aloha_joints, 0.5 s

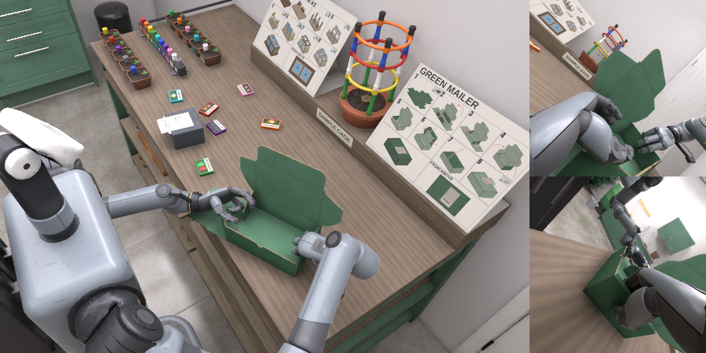R joints 35 44 -27 94 101 -82 -89, 553 -115 841, 21 31 -93, -50 85 17, 4, tips 17 45 121, 25 64 124, 6 65 124, -14 43 57. L joints -25 25 -15 131 90 -17 12, 453 79 878, 29 -96 -2, -95 -28 -14, 50, tips 20 -15 124, 27 -81 125, 6 -82 124, -13 -41 65. Torso joints 590. Base. Camera 145 -531 1819, 35 56 -75, 86 -51 2
[-0.438, 0.432, -0.261, 2.281, 1.569, -0.297, 0.211, 0.52, 0.020, -0.015, 0.124, 0.027, -0.081, 0.125, 0.006, -0.082, 0.124, -0.013, -0.041, 0.065, 0.619, 0.763, -0.476, 1.645, 1.759, -1.428, -1.547, 0.04, 0.017, 0.045, 0.121, 0.025, 0.064, 0.124, 0.006, 0.065, 0.124, -0.014, 0.043, 0.057, 0.590, 0.000, 0.000, 0.000]

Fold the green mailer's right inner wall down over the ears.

[-0.427, 0.426, -0.265, 2.262, 1.574, -0.297, 0.217, 0.54, 0.017, -0.013, 0.124, 0.026, -0.080, 0.125, 0.006, -0.082, 0.124, -0.013, -0.041, 0.065, 0.641, 0.814, -0.624, 1.804, 1.504, -1.320, -1.347, 0.00, 0.020, 0.056, 0.116, 0.025, 0.060, 0.122, 0.006, 0.059, 0.121, -0.014, 0.043, 0.056, 0.587, 0.000, 0.000, 0.000]
